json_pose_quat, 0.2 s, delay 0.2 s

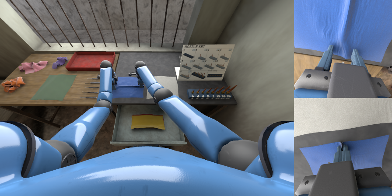R 656 51 854, 0 1 -100, -100 0 0, 3. L 655 287 859, 0 0 -100, -100 0 0, 50. Base. Head 0 58. Camera 98 0 1548, 53 0 -85, 0 -100 0
{"right": {"position": [0.656, 0.051, 0.854], "rotation": [0.004, -0.706, 0.708, 0.004], "gripper": 0.003}, "left": {"position": [0.655, 0.287, 0.859], "rotation": [0.002, -0.708, 0.706, 0.000], "gripper": 0.050}, "base": [0.000, 0.000, 0.000], "head": [0.000, 1.013]}

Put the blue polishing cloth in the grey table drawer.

{"right": {"position": [0.656, 0.051, 0.850], "rotation": [0.005, -0.707, 0.707, 0.004], "gripper": 0.002}, "left": {"position": [0.657, 0.287, 0.853]}}
